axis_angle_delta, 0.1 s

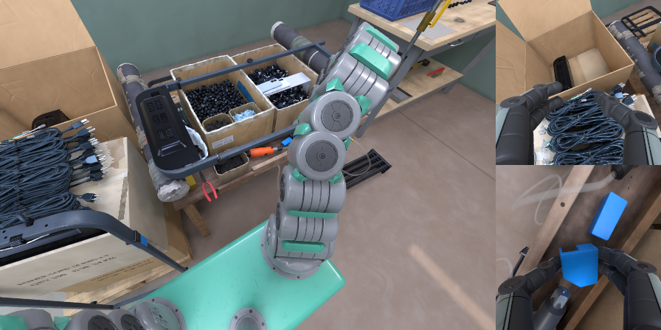R 450 -616 711, 6 16 -99, 84 53 14, 44, tips 0 -30 144, 12 31 146, -12 31 146. L 706 322 1196, 74 -3 -67, -32 -89 -31, 45, tips 0 31 146, 12 -30 146, -12 -30 147. Camera 10 -37 1478, 46 -29 -84, -53 -85 0

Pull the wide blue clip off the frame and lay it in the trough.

right position: 0.0 0.0 -0.3; rotation: -0.89 -0.42 -0.18 0.1; gripper: 2.9; thumb: 0.0 4.0 -2.0; index: 0.0 -3.6 -1.3; middle: 0.0 -3.6 -1.3
left position: 0.0 0.0 0.0; gripper: 4.4; thumb: 0.0 0.0 0.0; index: 0.0 0.0 0.0; middle: 0.0 0.0 0.0
